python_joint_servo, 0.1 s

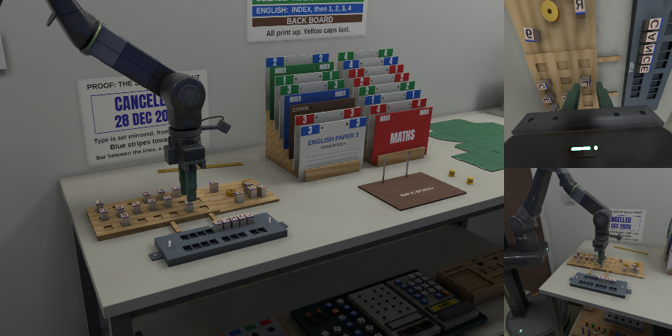R joints 22 48 78 0 54 2, 546 -267 909, -1 0 -100, -40 -92 0, 31. Torso joints 481. Base. Camera -112 -1001 1343, 72 60 -36, 64 -77 0
arm.servo_j([0.383, 0.844, 1.355, -0.004, 0.947, 0.026])
arm.gripper.move(0.031)
torso.move(0.481)
base.move(0.000, 0.000, 0.000)

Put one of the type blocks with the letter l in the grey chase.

arm.servo_j([0.376, 0.849, 1.360, 0.000, 0.937, 0.031])
